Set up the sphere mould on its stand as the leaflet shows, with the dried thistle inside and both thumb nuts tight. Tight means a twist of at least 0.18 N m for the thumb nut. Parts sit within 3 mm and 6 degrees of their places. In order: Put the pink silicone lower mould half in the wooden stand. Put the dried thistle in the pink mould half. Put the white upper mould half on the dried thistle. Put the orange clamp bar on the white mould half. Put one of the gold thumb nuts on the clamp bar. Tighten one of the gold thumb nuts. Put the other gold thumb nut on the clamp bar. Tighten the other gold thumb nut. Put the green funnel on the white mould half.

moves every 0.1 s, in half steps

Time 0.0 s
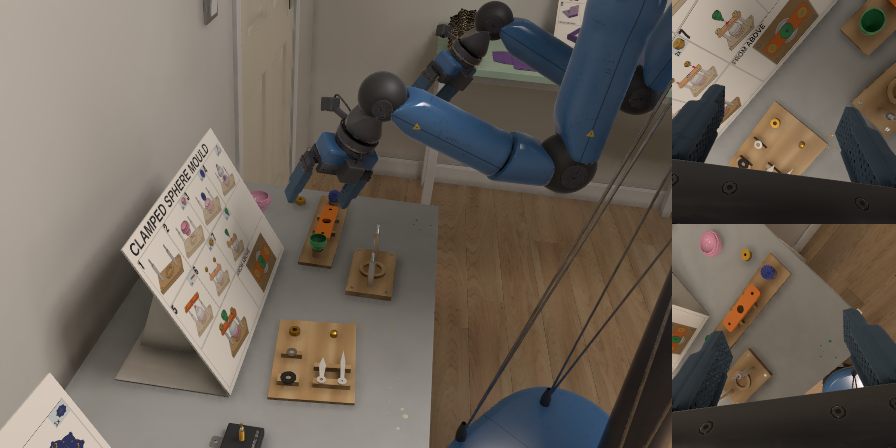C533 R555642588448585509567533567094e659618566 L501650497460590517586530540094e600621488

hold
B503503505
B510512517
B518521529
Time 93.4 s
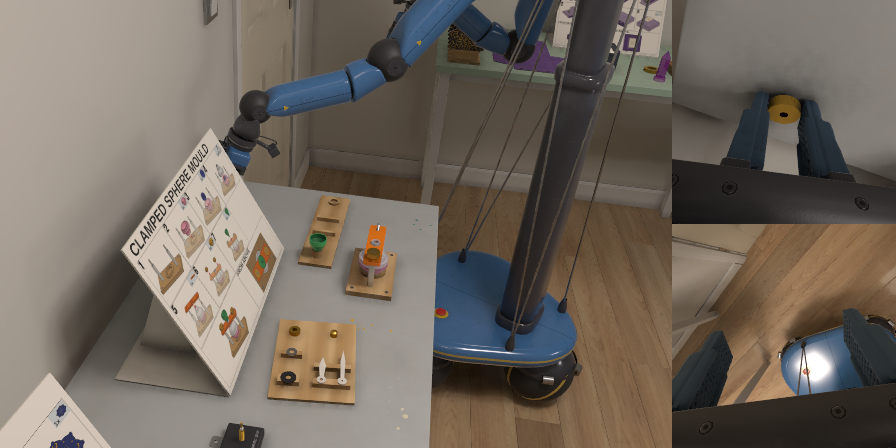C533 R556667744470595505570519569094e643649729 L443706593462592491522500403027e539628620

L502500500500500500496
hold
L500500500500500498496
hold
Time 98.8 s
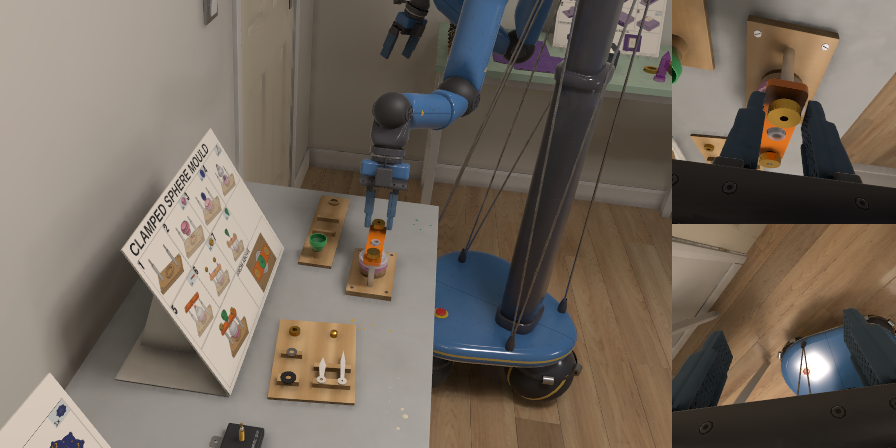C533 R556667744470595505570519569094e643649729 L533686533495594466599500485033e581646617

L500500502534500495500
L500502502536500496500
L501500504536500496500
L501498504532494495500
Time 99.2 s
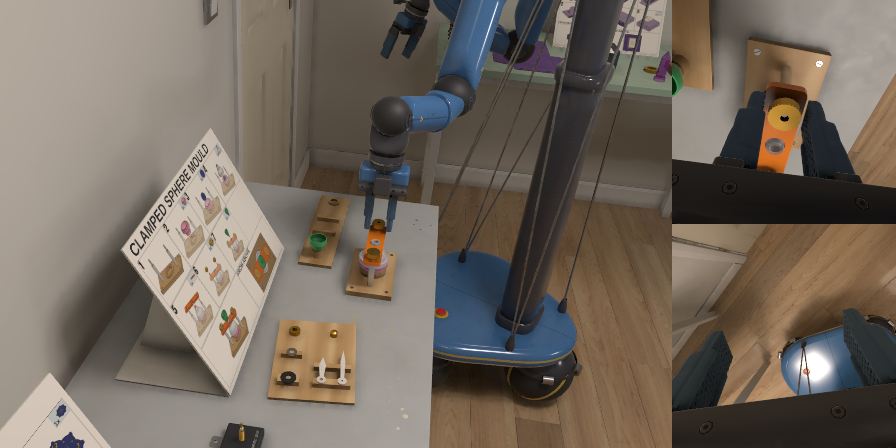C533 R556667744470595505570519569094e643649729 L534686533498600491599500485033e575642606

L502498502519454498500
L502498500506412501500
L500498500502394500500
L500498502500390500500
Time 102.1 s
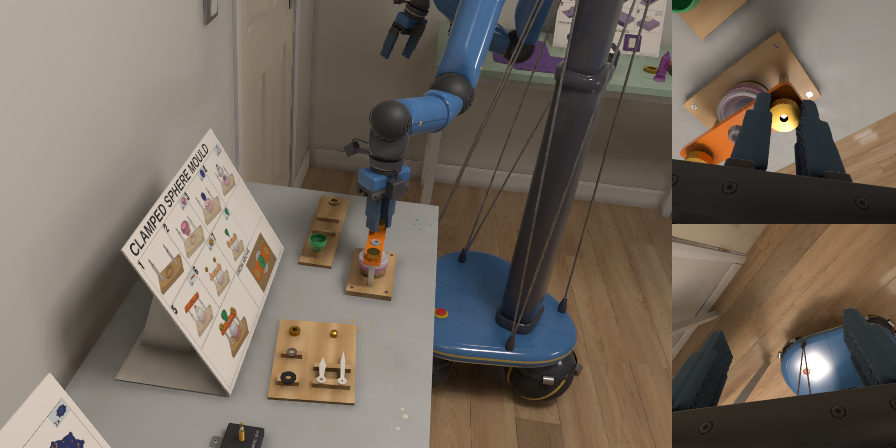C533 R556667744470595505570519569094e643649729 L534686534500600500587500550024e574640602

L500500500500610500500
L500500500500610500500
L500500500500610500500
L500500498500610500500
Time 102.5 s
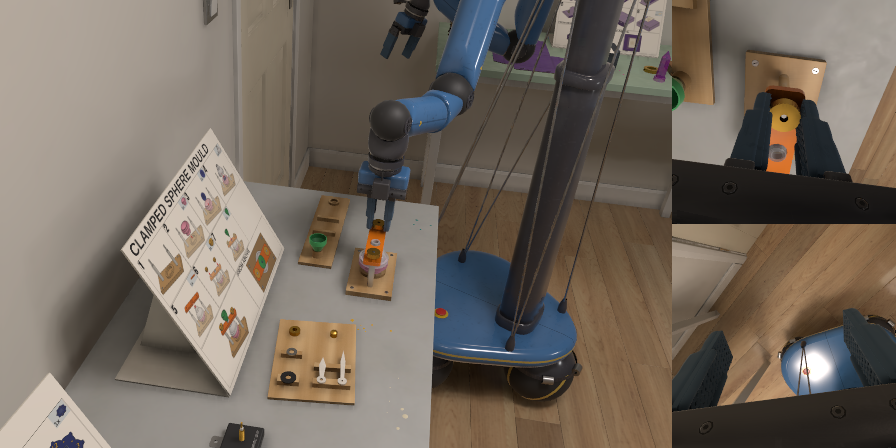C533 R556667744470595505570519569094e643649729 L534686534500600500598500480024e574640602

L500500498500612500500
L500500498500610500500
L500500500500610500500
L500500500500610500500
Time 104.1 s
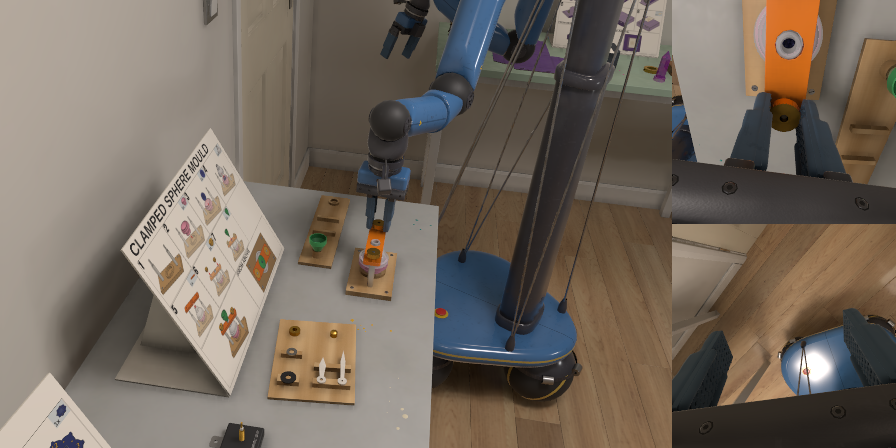C533 R556667744470595505570519569094e643649729 L534686534500600500405500530024e574640602

hold
L500500500500502500500
hold
hold
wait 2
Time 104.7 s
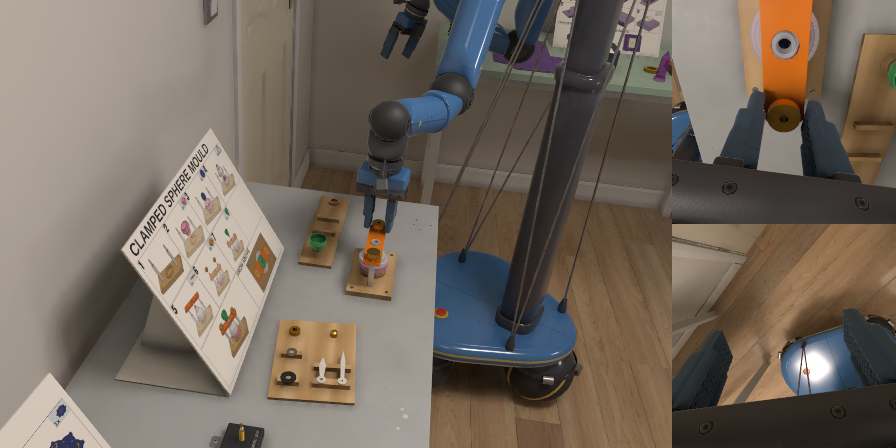C533 R556667744470595505570519569094e643649729 L534686534500600500405500532033e574640602

L500500500500454500500
L500500500500406500500
L500500500500390500500
L500500500500390500500
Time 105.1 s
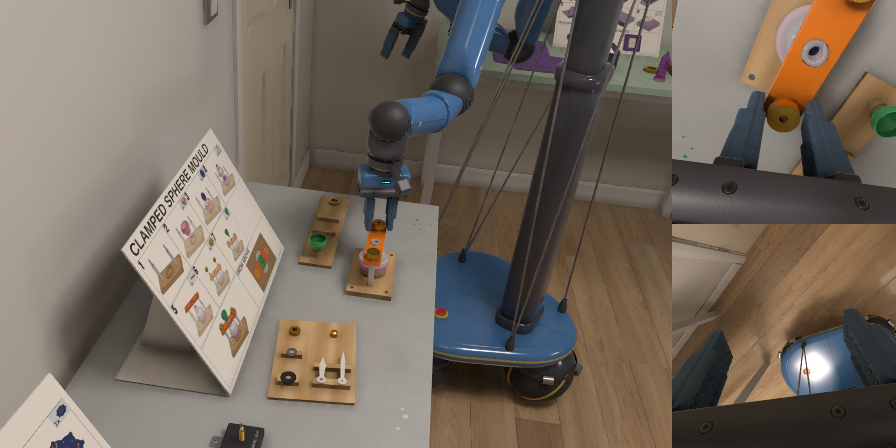C533 R556667744470595505570519569094e643649729 L534686534500600500403500478033e574640602

L500498500500390500500
L502498500500390500500
L502500500500390500500
L500500500500390500500
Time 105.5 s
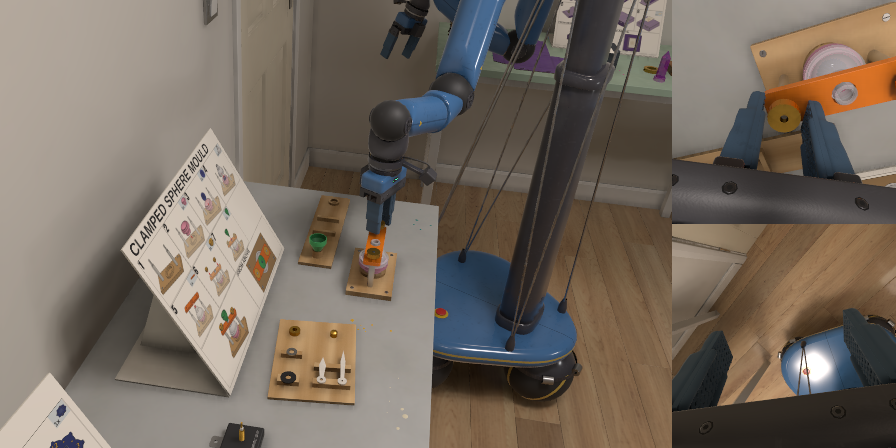C533 R556667744470595505570519569094e643649729 L534686534500600500451500413033e574640602

L500500500500390500500
L500500500500390500500
L500500500500390500500
L500498500500390500500
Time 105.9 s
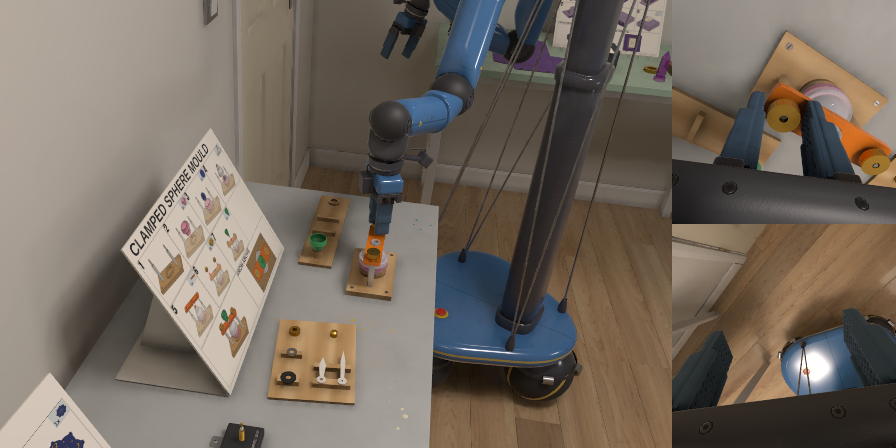C533 R556667744470595505570519569094e643649729 L534686534500600500532500405033e574640602

L500498500500390500500
L500500500500390500500
L500500500500390500500
L500500500500390500500
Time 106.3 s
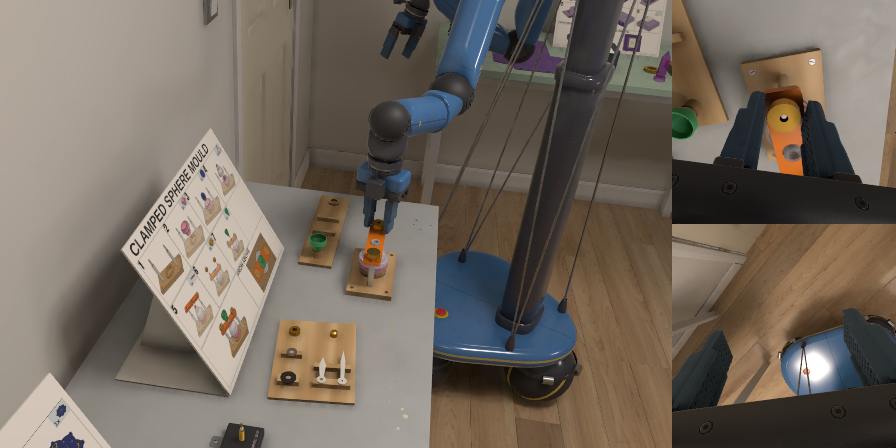C533 R556667744470595505570519569094e643649729 L534686534500600500592500460033e574640602

L500500500500390500500
L500500500500390500500
L500498500500390502500
L502498500500390502500
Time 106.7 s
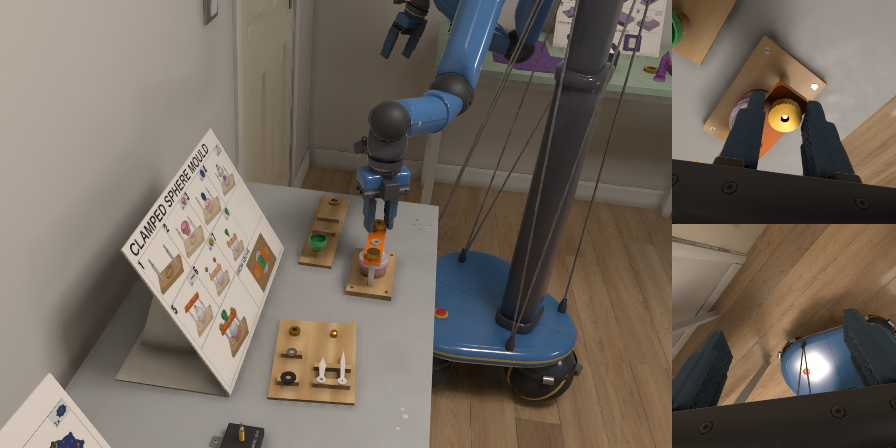C533 R556667744470595505570519569094e643649729 L533686534500600500591500541033e574640602

L502500500500390500500
L500500500500390500500
L500500500500390500500
L500500500500390500500
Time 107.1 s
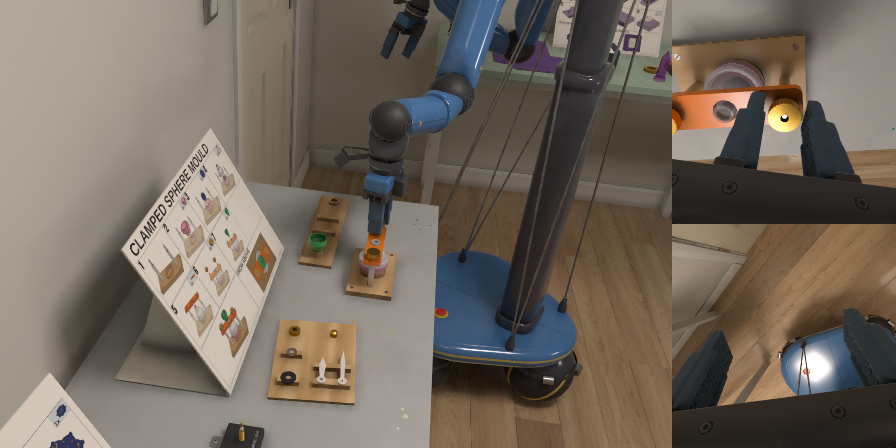C533 R556667744470595505570519569094e643649729 L534686534500600500530500595033e574640602

L500498500500390500500
L500498500500396500494
L500500500500426500500
L500500500500462500494
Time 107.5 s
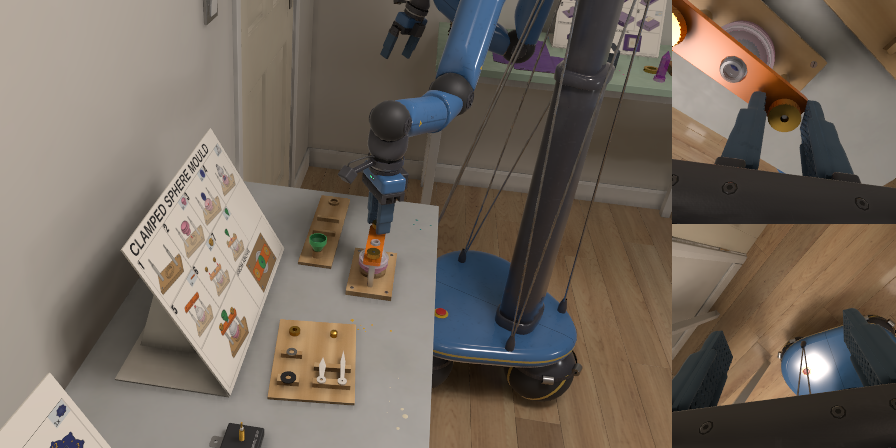C533 R556667744470595505570519569094e643649729 L534686534500600500460500592027e574640602

L500500500500486500494
L500500500500496500500
L500500500500500500494
hold
L500500500500500500494
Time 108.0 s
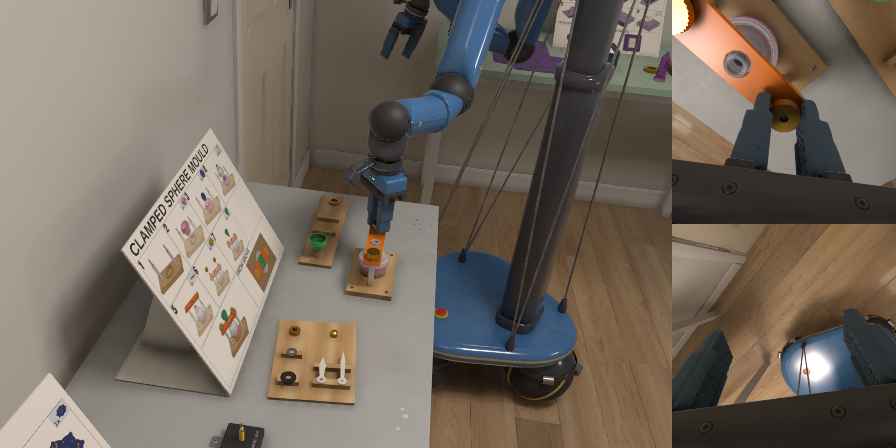C533 R556667744470595505570519569094e643649729 L534686534500600500454500589024e574640602

hold
hold
L500500500500546500500
L500500500500594500500
L500500498500610500500
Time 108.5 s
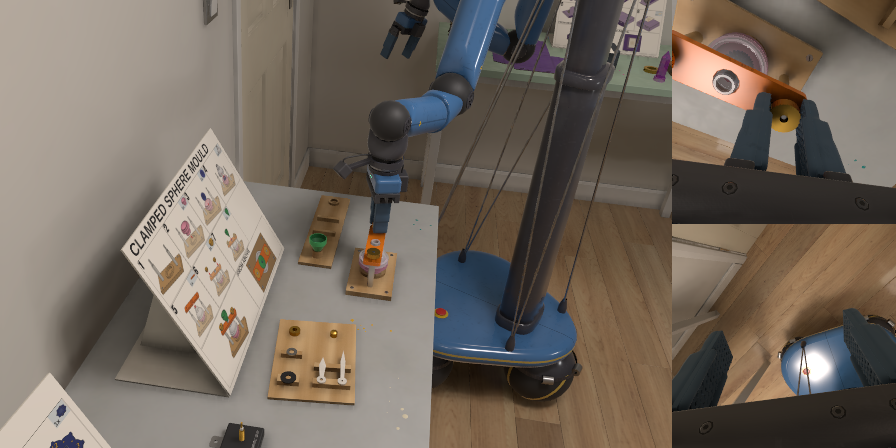C533 R556667744470595505570519569094e643649729 L534686534500600500497500600024e574640602

L500500498500610500500
L500500498500610500500
L500500500500610500500
L500500498500610500500
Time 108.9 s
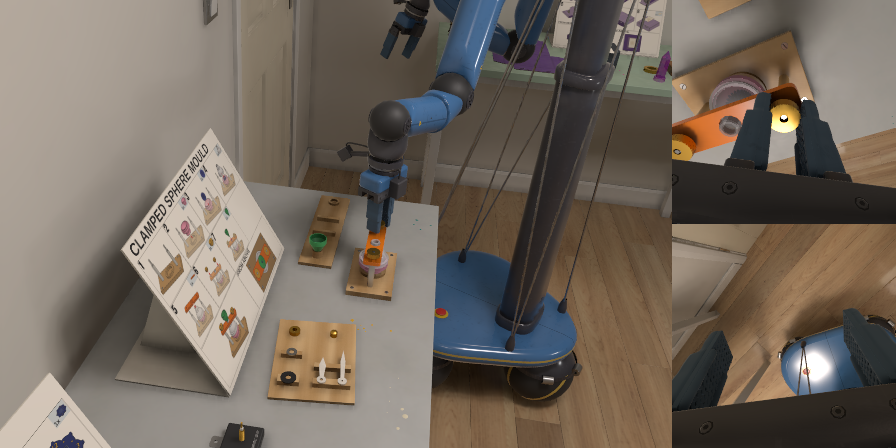C533 R556667744470595505570519569094e643649729 L534686534500600500572500569024e574640602

L500500498500610500500
L500500498500610500500
L500500498500610500500
L500500498500610500500
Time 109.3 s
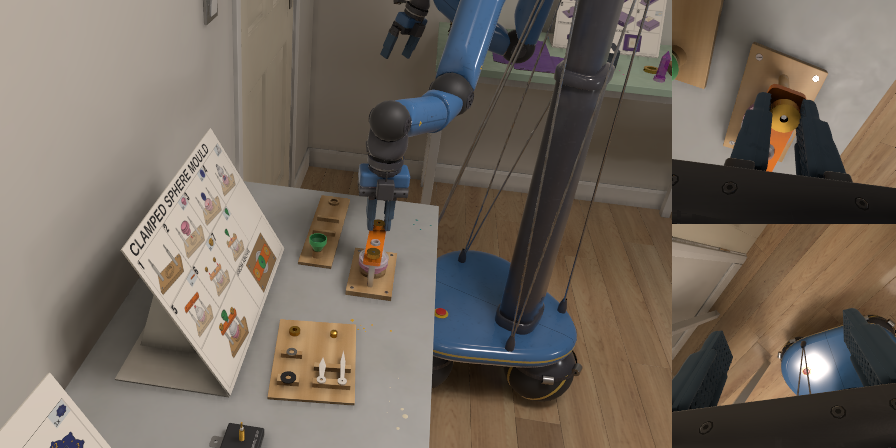C533 R556667744470595505570519569094e643649729 L534686534500600500600500493024e574640602

L500500498500610500500
L500500498500610500500
L500500498500610500500
L500500498500610500500
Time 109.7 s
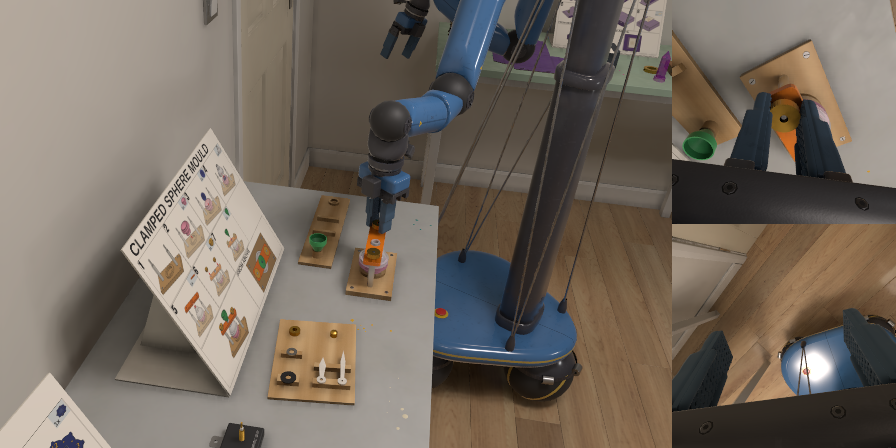C533 R556667744470595505570519569094e643649729 L534686534500600500562500422024e574640602

L500500498500610500500
L500500498500610500500
L500500500500610500500
L500500500500610500500
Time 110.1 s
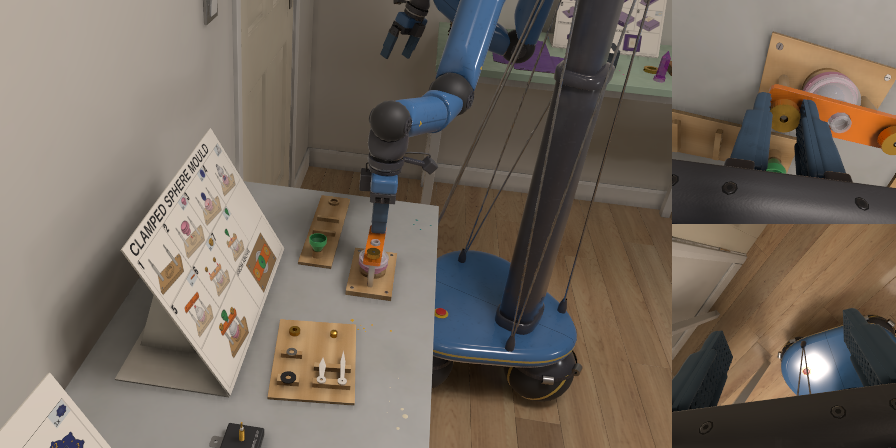C533 R556667744470595505570519569094e643649729 L534686534500600500483500401024e574640602

L500500500500612500500
L500500500500610500500
L500500500500610500500
L500500500500610500500
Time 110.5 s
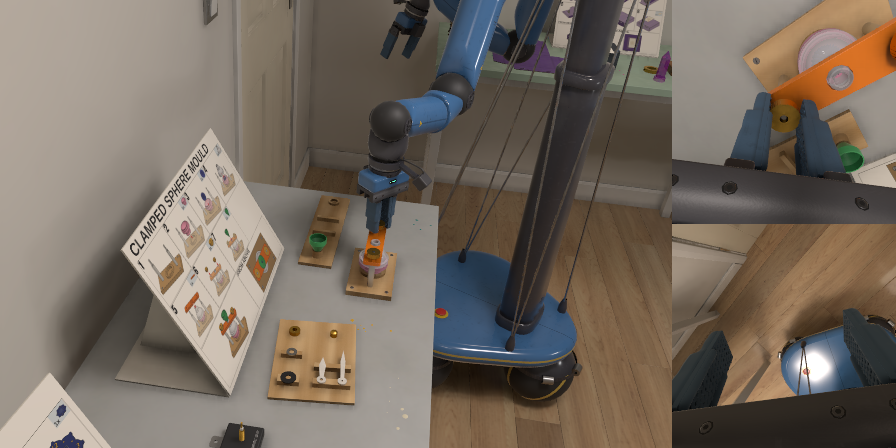C533 R556667744470595505570519569094e643649729 L534686534500600500416500446024e574640602

L500500500500610500500
L500500500500610500500
L500500500500604500510
L500500500500574500505
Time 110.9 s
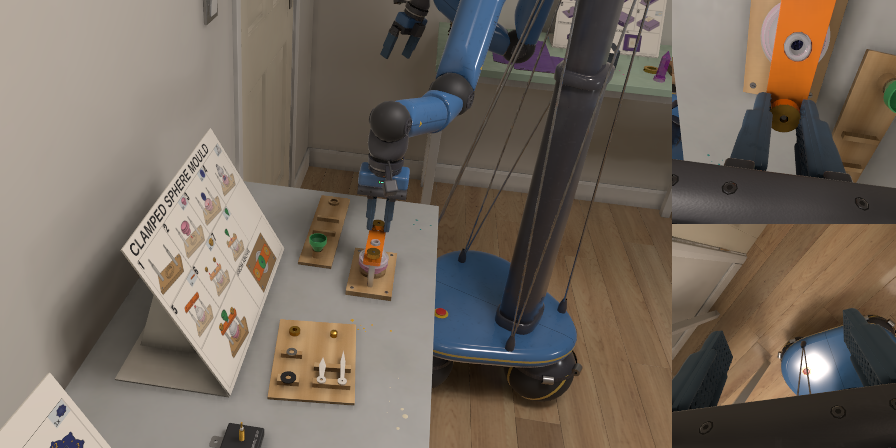C533 R556667744470595505570519569094e643649729 L534686534500600500402500521024e574640602

L500500500500538500509
L500500500500514500500
L500500500500504500500
hold
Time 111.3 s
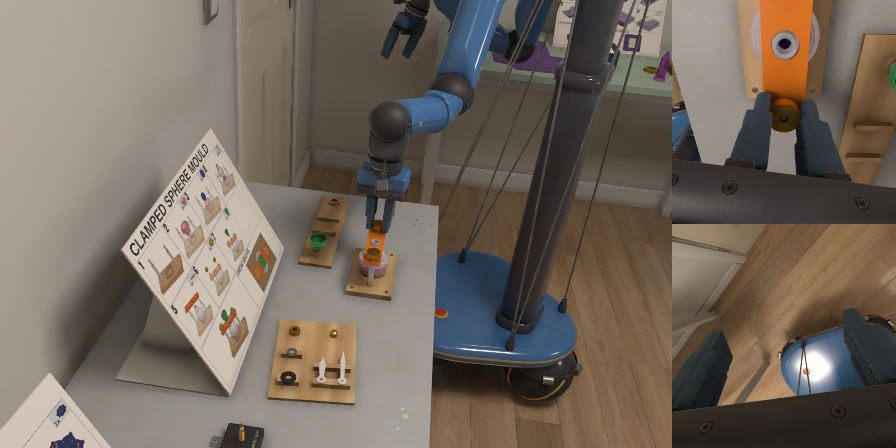C533 R556667744470595505570519569094e643649729 L534686534500600500405500532024e574640602

hold
hold
hold
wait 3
L500500500500454500500
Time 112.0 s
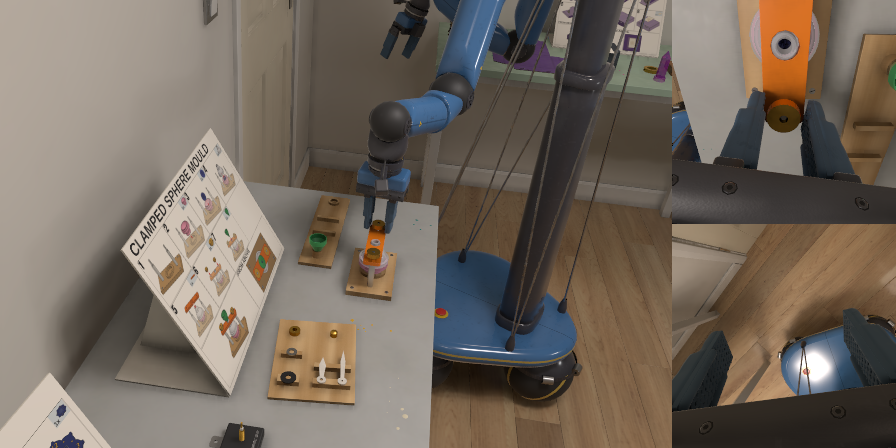C533 R556667744470595505570519569094e643649729 L534686534500600500405500532033e574640602

L500500500500408500500
L500500500500392500500
L502498500500390500500
L502498500500388500500
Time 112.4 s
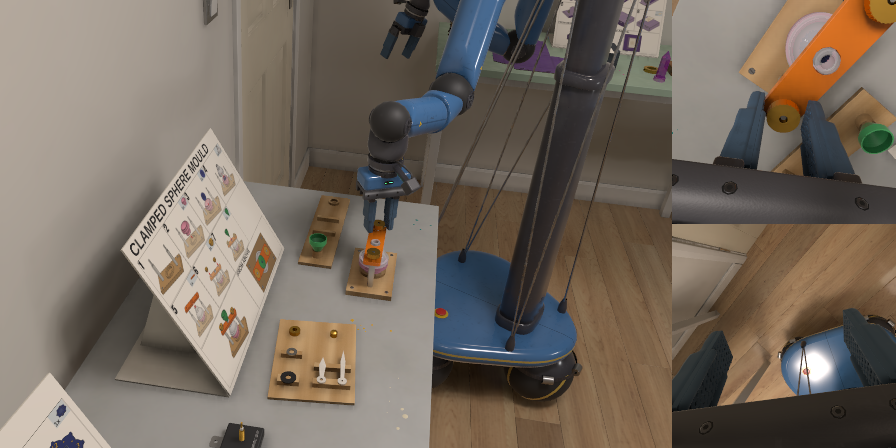C533 R556667744470595505570519569094e643649729 L534686534500600500409500458033e574640602

L500500500500390500500
L500500500500390500500
L500500500500390500500
L500500500500390500500
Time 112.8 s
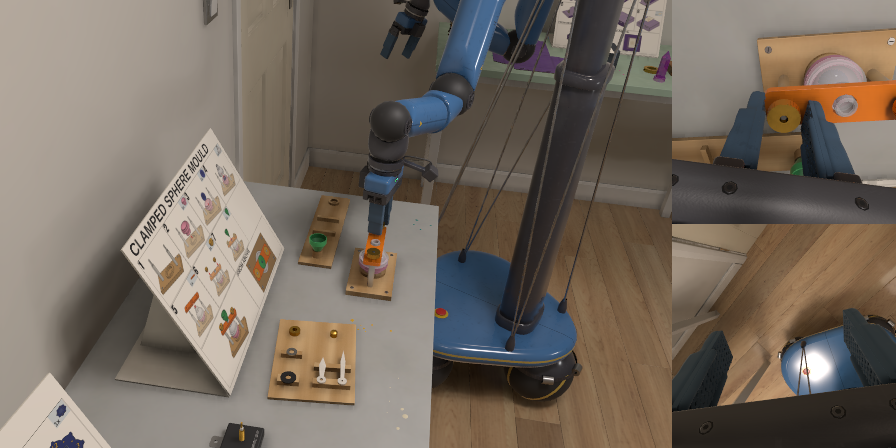C533 R556667744470595505570519569094e643649729 L534686534500600500470500404033e574640602

L500500500500390500500
L500498500500390500500
L500498500502390500500
L500498500502390500500
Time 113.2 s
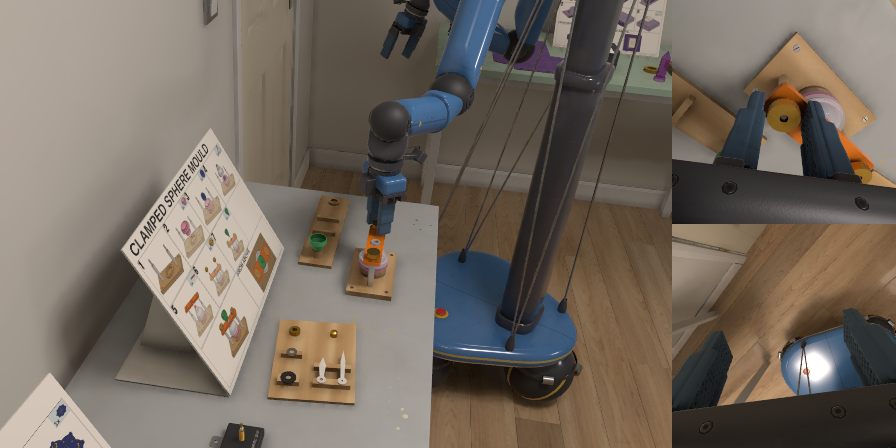C533 R556667744470595505570519569094e643649729 L534686534500600500551500414033e574640602

L500500500500390500500
L500500500500390500500
L500500500500390500500
L502500500500390500500
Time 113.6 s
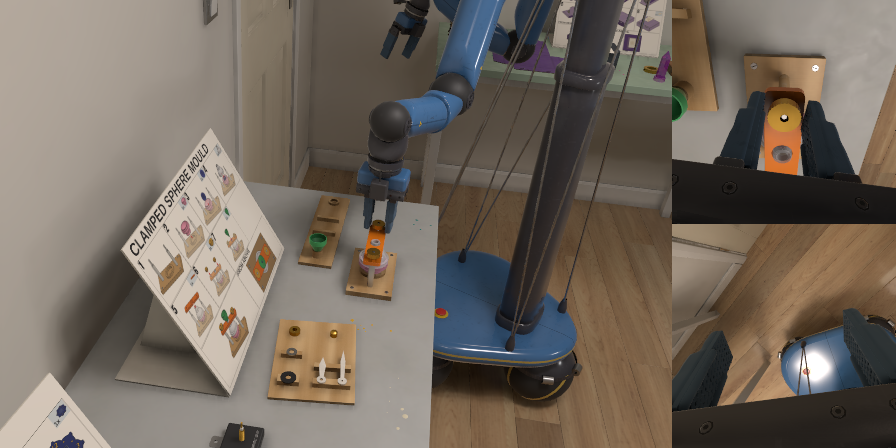C533 R556667744470595505570519569094e643649729 L534686534500600500598500480033e574640602

L500500500500390500500
L500500500500390500500
L500498500500390500500
L500498500500390500500
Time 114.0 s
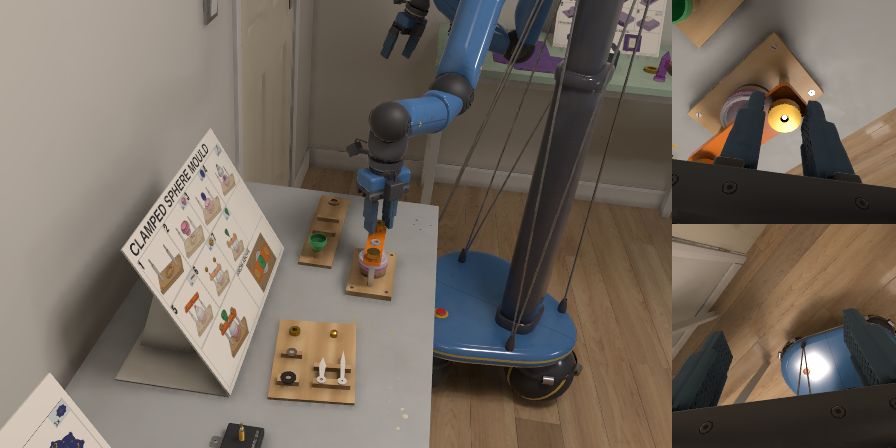C533 R556667744470595505570519569094e643649729 L534686534500600500580500559033e574640602

L500500500500390500500
L500500500500390500500
L502500500500390500500
L502500500500390500500
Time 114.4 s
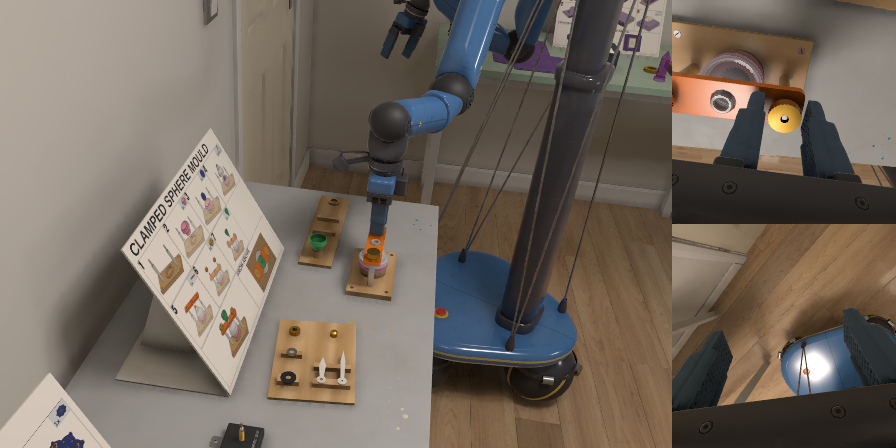C533 R556667744470595505570519569094e643649729 L534686534500600500510500600033e574640602

L500500500500396500494
L500498500500428500500
L500498500500462500494
L500500500500484500494
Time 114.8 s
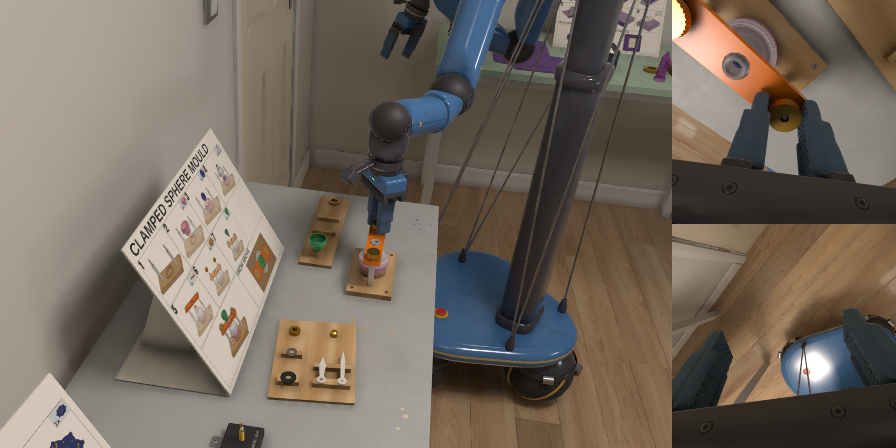C533 R556667744470595505570519569094e643649729 L534686534500600500455500589027e574640602

L500500500500496500494
L500500500500500500494
hold
L500500500500502500494
hold
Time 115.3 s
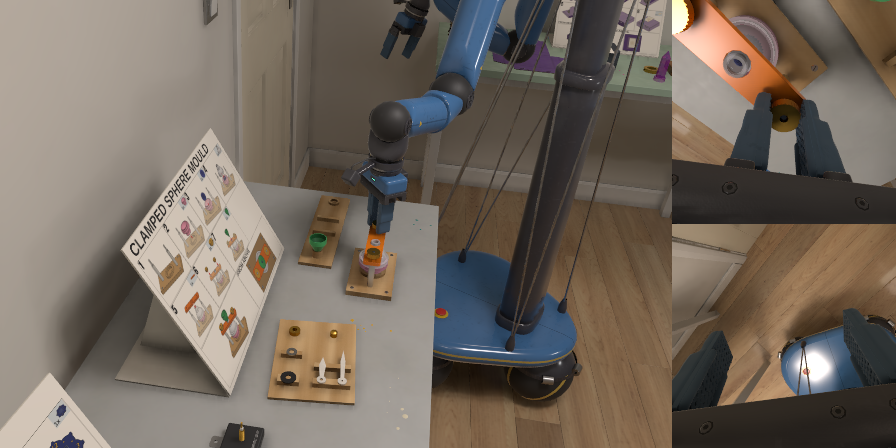C533 R556667744470595505570519569094e643649729 L534686534500600500454500589024e574640602

hold
L500500498500546500500
L500500498500592500500
L500500500500608500500
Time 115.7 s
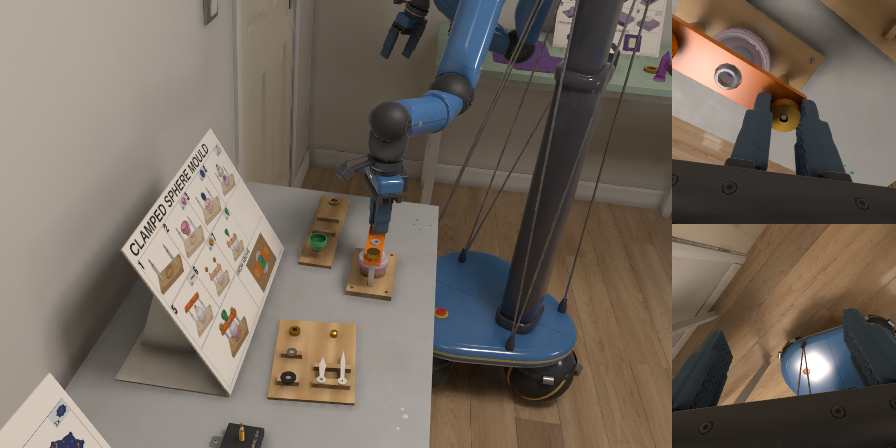C533 R556667744470595505570519569094e643649729 L534686534500600500487500599024e574640602

L500500500500610500500
L500500500500610500500
L500500498500610500500
L500500498500610502500
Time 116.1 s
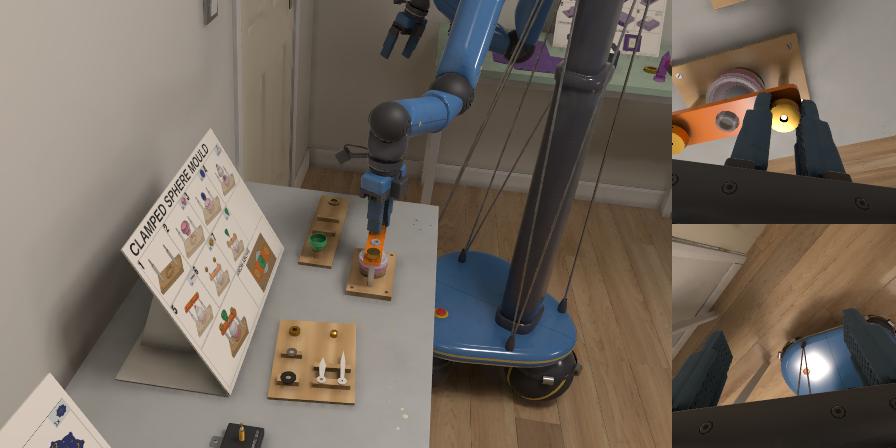C533 R556667744470595505570519569094e643649729 L534686534500600500564500577024e574640602

L500500498500610502500
L500500500500610500500
L500500500500612500500
L500500500500610500500
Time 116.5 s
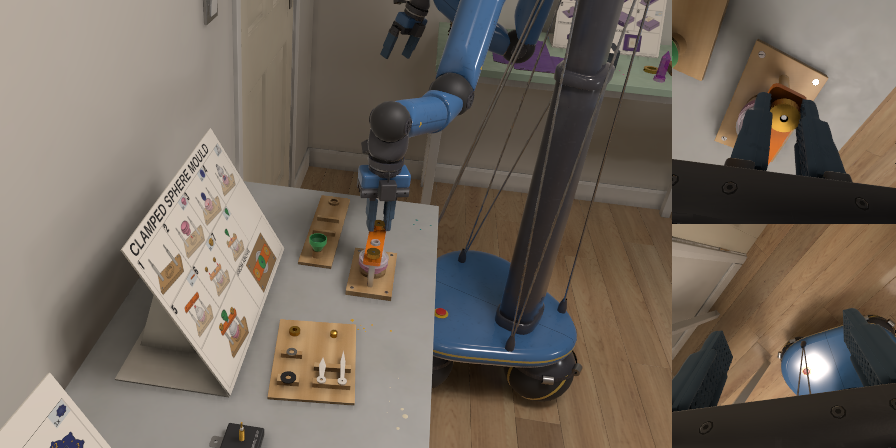C533 R556667744470595505570519569094e643649729 L534686534500600500600500504024e574640602

L500500500500610500500
L500500500500610500500
L500500498500610500500
L500500498500610500500
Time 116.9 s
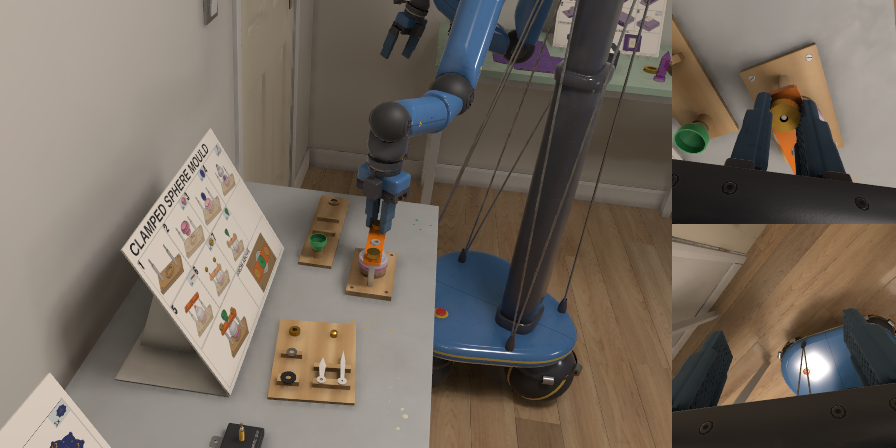C533 R556667744470595505570519569094e643649729 L534686534500600500570500428024e574640602

L500500498500610500500
L500500500500610500500
L500500500500610500500
L500500500500610500500
